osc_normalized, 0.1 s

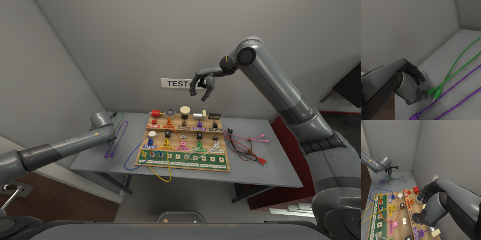R 542 -77 332, -25 24 -94, 70 72 0, 36, tips 17 20 124, 26 73 125, 6 73 124, -13 40 67. L 503 444 51, 0 0 -100, -15 -99 0, 22, tips 17 -28 123, 25 -66 124, 6 -66 124, -13 -40 67. Base. Head 0 49. Camera 128 0 642, 66 0 -75, 0 -100 0

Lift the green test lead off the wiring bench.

[0.000, 0.000, 0.000, 0.000, 0.000, 0.000, 0.24, 0.000, 0.000, 0.000, 0.000, 0.000, 0.000, 0.000, 0.000, 0.000, 0.000, 0.000, 0.000, 0.000, 0.004, -0.047, 0.000, 0.000, 0.000, 0.54, 0.000, 0.000, 0.000, 0.000, 0.000, 0.000, 0.000, 0.000, 0.000, 0.000, 0.000, 0.000, 0.000, 0.000, 0.000, 0.000, 0.000]
